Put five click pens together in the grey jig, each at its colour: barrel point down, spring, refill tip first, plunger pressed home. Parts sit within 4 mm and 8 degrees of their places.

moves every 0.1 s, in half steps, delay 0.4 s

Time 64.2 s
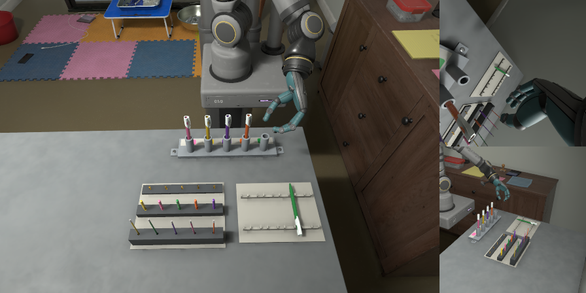C552 R529611353427552456563527427020t512522604i519555605m505556605e504535441

R508514458520482483500
R507514463516484484500
R506516461518484483500
R509520454523482480500
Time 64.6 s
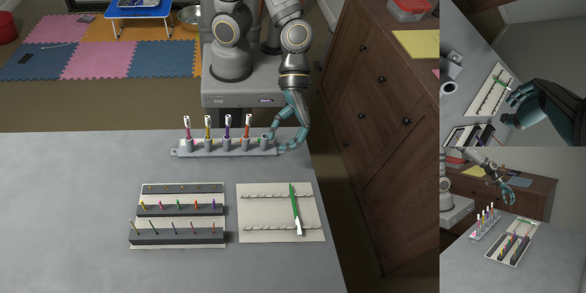C552 R531617344441569459576529442020t512522604i519555605m505556605e509535438

R512524448527478478500
R516526445529474476500
R516526445528474474500
R514526443528476474500
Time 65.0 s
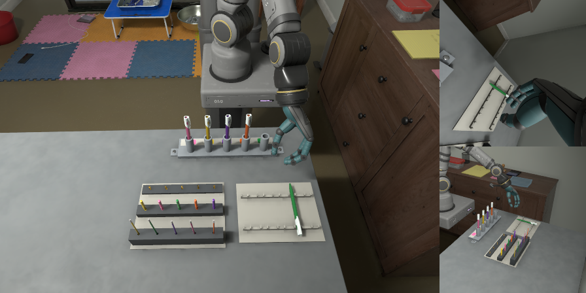C552 R533620337452579462584528453020t512522604i519555605m505556605e516536431

R512526444528476474500
R512530446529476476500
R512534448529476476500
R513538452527476478500
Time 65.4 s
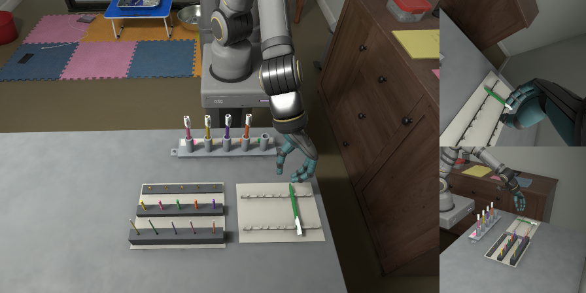C552 R536625328468591472593523470020t512522604i519555605m505556605e520542417

R514538457525478478500
R511534466522482483500
R507524477514488486500
R502512490507494493500
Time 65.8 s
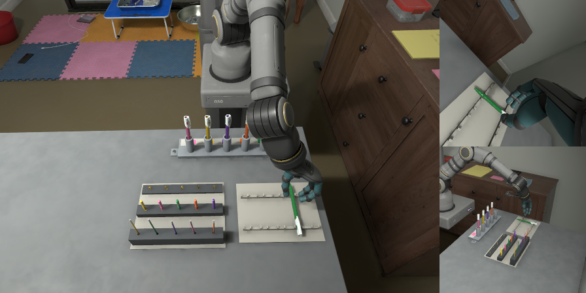C552 R539630318486598486598512487020t512522604i519555605m505556605e519554399

R499504496
hold
hold
hold
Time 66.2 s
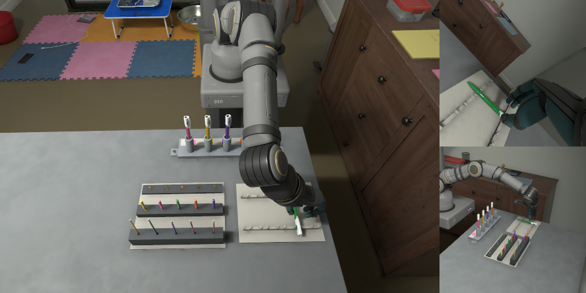C552 R542637312499600499600501500020t512522604i519555605m505556605e516572386

hold
hold
R500498502
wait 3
R498510500t500502500i501498500m500498500
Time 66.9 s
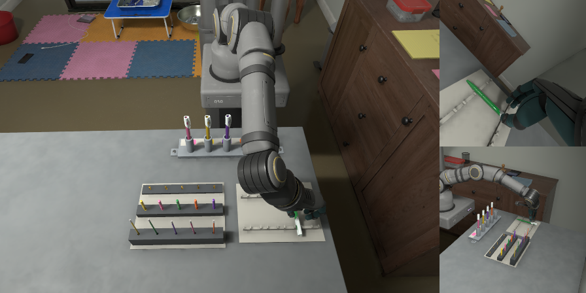C552 R542638312500600500600500501020t512522604i519555605m505556605e515574385

R498524498500500498500t501503500i500498500
R498534498t501505499i500497499m500497499
R498534500t501500500i500499500m500499500
R498524502t500503499i500497499m500498499
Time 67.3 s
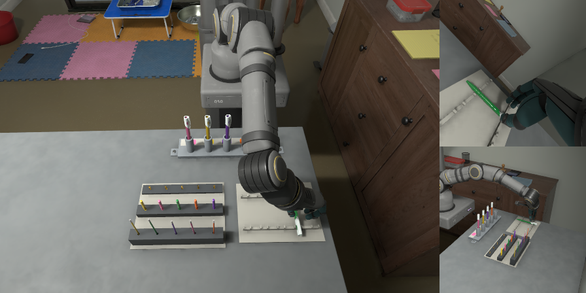C552 R542638312500600500600500501020t512522604i519555605m505556605e515574385

Rt500499500i500500501m500500501
Rt500501500i500499500m500499500
Rt500502500m500499500
Rt500500501i500501500m500501500
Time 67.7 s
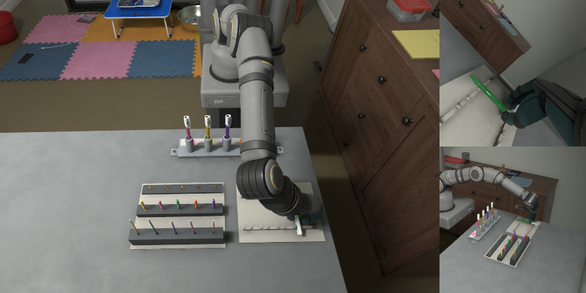C552 R542643312500600500600500501015t513526604i520553605m505553605e515576384

Rm500501500
hold
Rt500502500i500497500m500497500
Rt500505500i500495500m500495500
Ri500495500
Rt500505500i500494500m500495500
Rt500502499i500498499m500499499
Rt500505498i499497499m500498499
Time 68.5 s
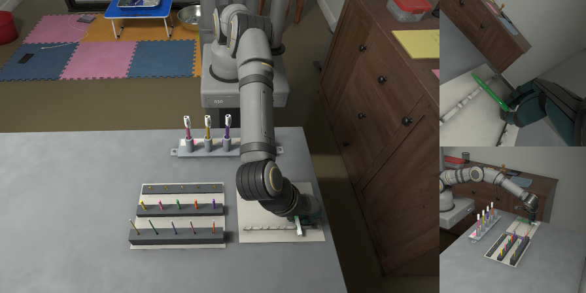C552 R542644312500600500600500501014t513526605i520553605m505553605e515576384

Ri499498499
Rt500507498i499497499m500497499
hold
hold
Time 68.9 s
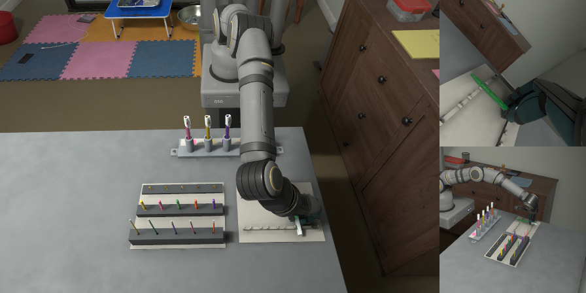C552 R542644312500600500600500501008t513529605i520548606m505549606e515576384

R500482500496502503500e511484508
R500462502493504505500
R500444512485510510500
R495440523480514513500
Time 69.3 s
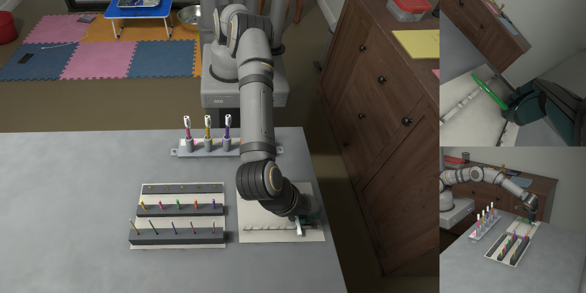C552 R542644312500600500600500501007t513529604i520548606m505549605e515576384

R493444537474518518500
R493450546471520521500
R491454550469522521500
R489456550469522521500
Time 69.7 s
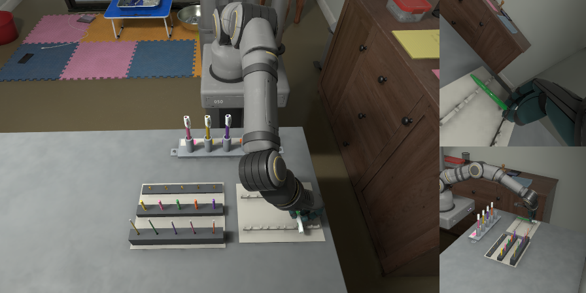C552 R542639312497600496600503498006t513530604i520548606m505549605e517570387

R489456550469522523500
R489456548469522523500
R491456548469522523500
R489458546469520523500
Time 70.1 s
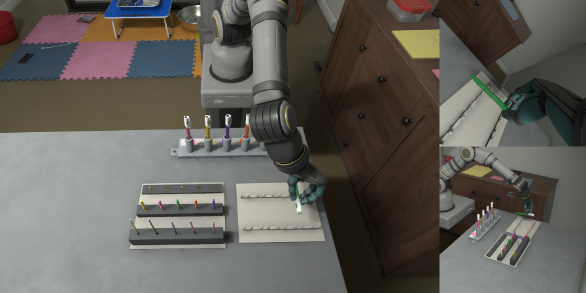C552 R540629319484596479598513485006t513530604i520548606m505549605e520551402

R490460544471520521500
R492460540472518518500
R493466537476518518500
R495474531478516515500
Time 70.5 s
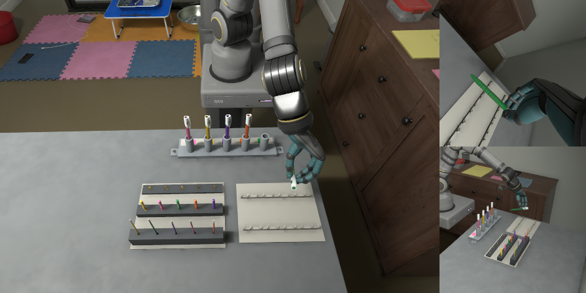C552 R538621327467587464592521468006t513530604i520548606m505549605e520540420

R496480529482514513500
R496482527480514513500
R493480531474516518500e453496511
R493478535469520521500
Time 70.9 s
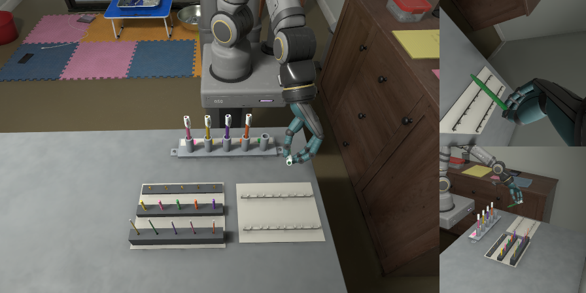C552 R536614335452575454585525453006t513530604i520548606m505549605e515536434

R493480537465522521500
R491484538465522521500t502506499m500497499
R492488540465522521500
R492492540467522521500
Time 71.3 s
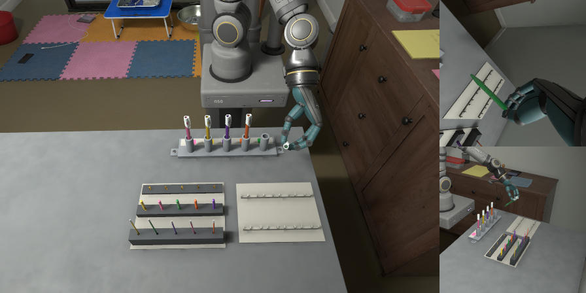C552 R535610341442564451578526443006t513530604i520548606m505549605e508535438

R492496540467522521500
R492498540469522521500
R492498540469522521500
R492498540469522521500
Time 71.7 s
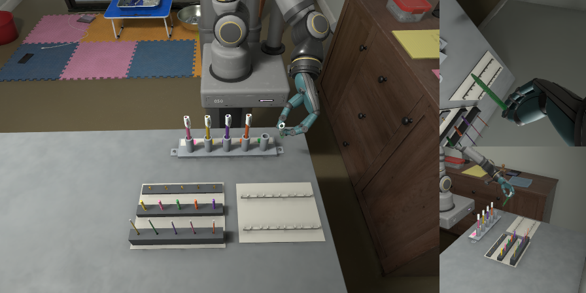C552 R533607348428545448566522428006t513530605i520548606m505548605e505535439

R489502538469522523500
R489506536471520521500
R490510530474518518500t500506498
R493512521482512513500
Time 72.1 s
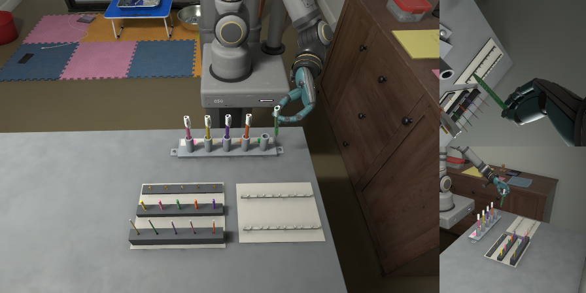C552 R531605355416524451553513416006t514530605i520549606m506548605e514535439

R496508511
R497504505496504503500
hold
hold
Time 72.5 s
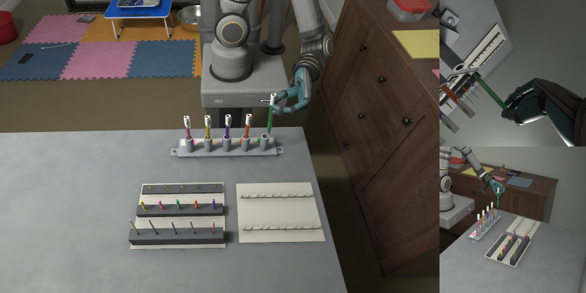C552 R530606362409504459541503409006t514530605i520549606m506548605e528538439

hold
hold
hold
R497500496
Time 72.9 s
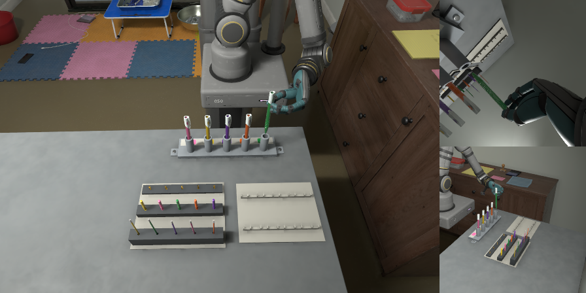C552 R529607364407499463537500407006t514530605i520549606m506548605e533539439

R497502496
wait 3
R498506498504500499500
R500514500506500499500
R500522500
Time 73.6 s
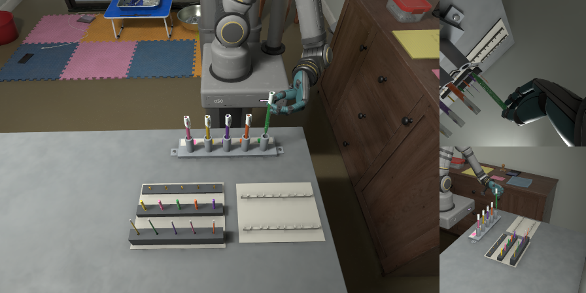C552 R529607364407500463537500407006t514530605i520549606m506548605e533540439

R500526500
R498534498
R498544498
R498552498t499506498i500497499
R498552498e553536500
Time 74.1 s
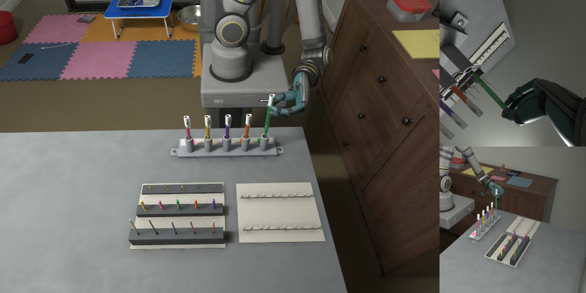C552 R529609364407501463537502407006t514530605i520549606m506548605e535540439

R498544498
R498532498
R498520500
R498512498
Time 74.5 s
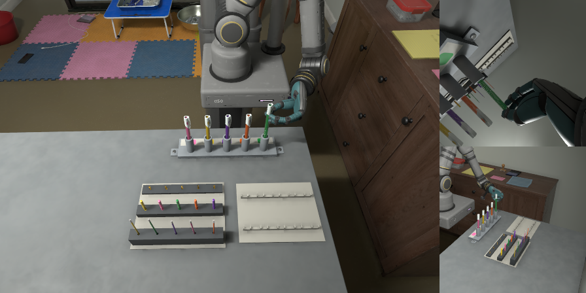C552 R529616364407500463537502407006t513530605i520549606m506548605e542544438

hold
hold
hold
Rt501504499i500498499m500498499
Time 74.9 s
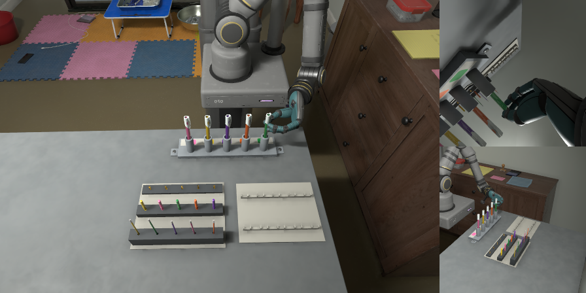C552 R529623364407500463537502407006t513530605i520548605m506548605e549549438

R498500500t500501500i500499500m500499500
Rt500499500i500501500m500501500
Rt500499500i500502500m500502500
Rt500498500i500502500m500502500
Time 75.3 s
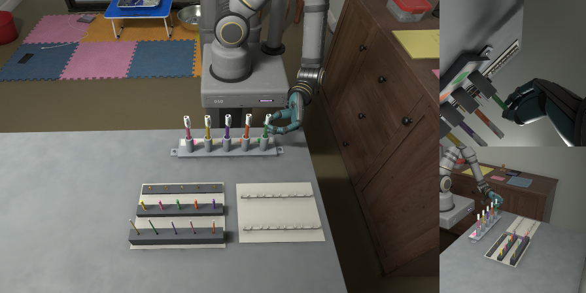C552 R529624364407501463537502407006t513530605i520548605m506548605e549550438

Rt500498500i500503500m500503500
Rt500495500i500506500m500506500
hold
hold
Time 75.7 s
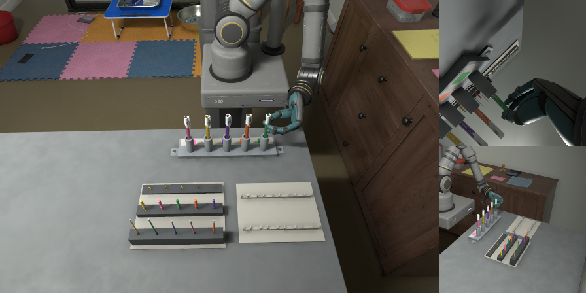C552 R529624364407501463537502407009t513528605i520550605m506550605e549550438

Ri500501500
hold
hold
R502498500
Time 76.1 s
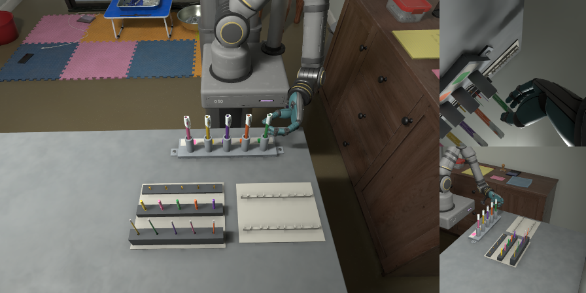C552 R529624364407501463537502407019t512524605i520555605m506555605e549550438

R513492504
R524482509
R532466511
R532450513
R524430511
R515418506
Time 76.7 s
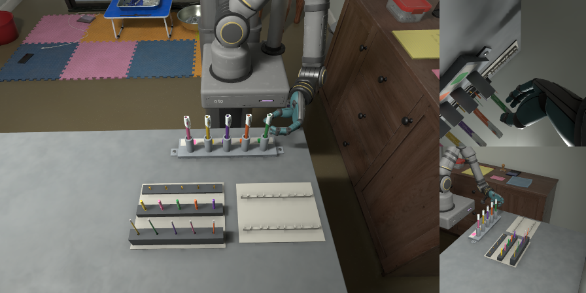C552 R531623365407501463537502407020t512523605i520556605m506556605e549550438

R506424501
R504442499
R500466500
hold
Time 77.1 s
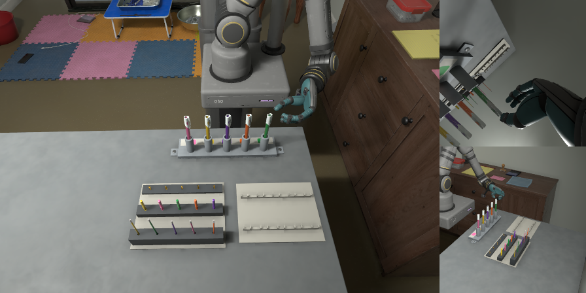C552 R537613367407501463537502407020t512523605i520556605m506556605e543545440

hold
hold
hold
Rt500496500i499505501m499497498
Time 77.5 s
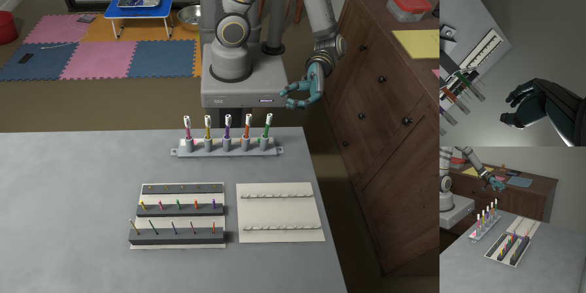C552 R537604367407501463537502407020t512523605i520556605m506556605e533539441

Rt500486501i498516502m499486488
Rt500475501i496526501m499480472
Rt500471499i494528498m500485466
Rt500477497i495519496m500494470
Ri496509497m501499483
Rm501500492
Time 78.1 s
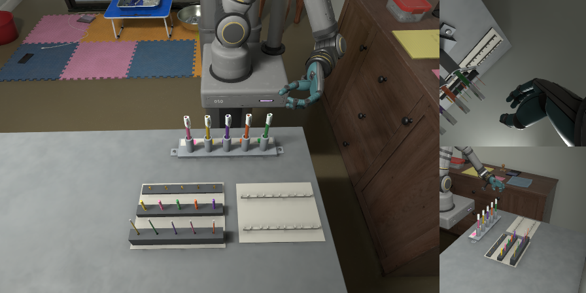C552 R537604367407501463537502407024t512520605i520561607m505552603e532539441

hold
Rm500500498
R497498496t501508501i500496501
R493496493499504494500t501511498i500491497
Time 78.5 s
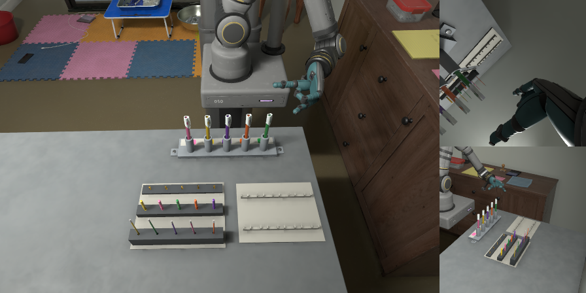C552 R537604367407501463537502407057t512491604i514585605m505537566e532539441

R484494486498510486500t500514493i499488493
R472490478495516479500t500513488i500490490
R466488473494520473500t500510488i500490487
R461486467491522469500t501511492i501490492
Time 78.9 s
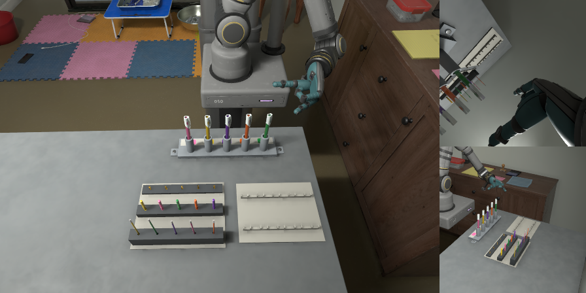C552 R537604367407501463537502407055t513493604i513585605m505536562e532539441

R461486467491524467500t501511496i501490495
R459486466491524465500t501510499i501491499
R459484466491524465500t501511499i501488500
R459484466491524467500i501493500
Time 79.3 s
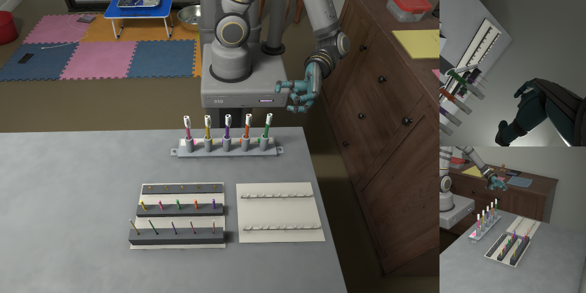C552 R533602364405513472527495404032t513509593i513570594m505536562e530539439

R457486468493524467500t500505500i500495500
R457486468493524467500i500499500
R457488466491524467500t499494500i501496499m500500499
R457494466491524467500t500497500i500498500m500501500
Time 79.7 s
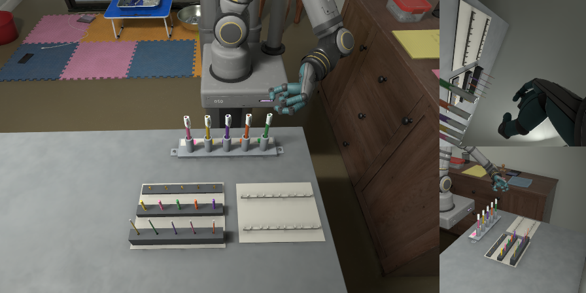C552 R526600358406532485510485402014t514521591i514557592m505536562e526538437

R454502464491524467500t500501500i500499500m500500501
R452512465491524467500t500502499i500499499m500500499
R450524463491524467500t500502500i500499500m500500501
R448536461491524465500
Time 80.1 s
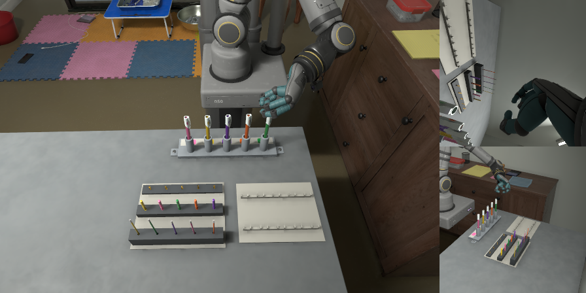C552 R518599353414550497491480402011t514522591i515554591m505536562e523537436

R446546462493524465500t500502500i500498500m500500499
R443554460491524465500i500500501m500500501
R443562460491524467500i500498499m500500499
R443566460491524467500i500501500m500500501
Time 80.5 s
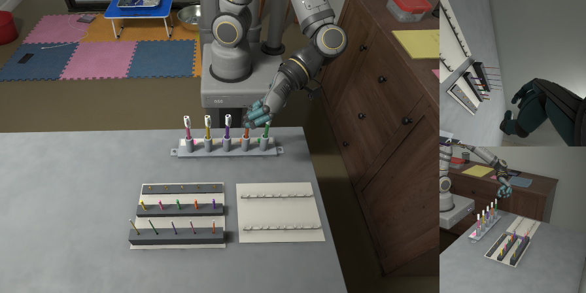C552 R510602347426567507472479406009t514523590i515553591m505536562e523537433

R446570462491524467500e527526448
R453578467491520469500
R462586473494516475500
R475592483495512482500
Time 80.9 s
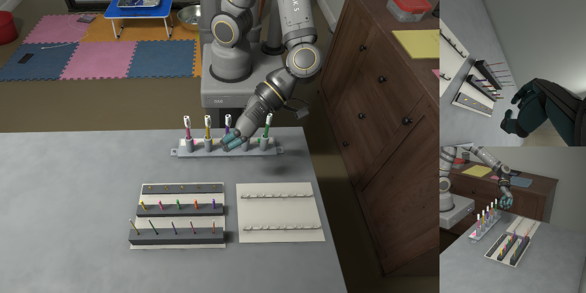C552 R501613340444582513453482413007t514525590i515552591m505536562e527540427

R487588492496508488500
R493578497497504492500
R496562501
R498538500500502498500
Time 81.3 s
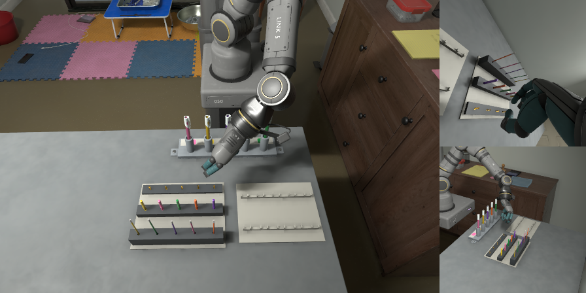C552 R494628334461591515440488421007t514525590i515553591m505536562e531545417

hold
hold
hold
hold
